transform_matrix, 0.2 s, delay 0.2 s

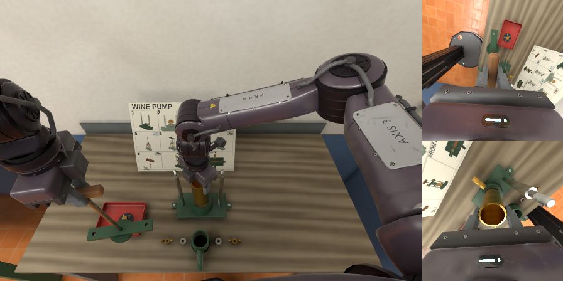R 449 -33 183, -1 0 -100, -82 -57 1, 56. L 346 200 412, 0 0 -100, 100 -1 0, 19. Base. Head -10 50. Camera 133 -12 779, 63 -12 -77, -18 -98 0
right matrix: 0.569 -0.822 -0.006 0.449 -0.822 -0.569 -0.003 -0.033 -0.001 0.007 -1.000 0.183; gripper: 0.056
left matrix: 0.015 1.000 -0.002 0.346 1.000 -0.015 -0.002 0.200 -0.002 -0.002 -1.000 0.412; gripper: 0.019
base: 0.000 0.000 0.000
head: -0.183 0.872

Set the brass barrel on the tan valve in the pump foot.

right matrix: 0.569 -0.822 -0.005 0.449 -0.822 -0.569 -0.003 -0.034 0.000 0.006 -1.000 0.181; gripper: 0.046
left matrix: 0.015 1.000 -0.001 0.346 1.000 -0.015 -0.002 0.199 -0.002 -0.001 -1.000 0.414; gripper: 0.000
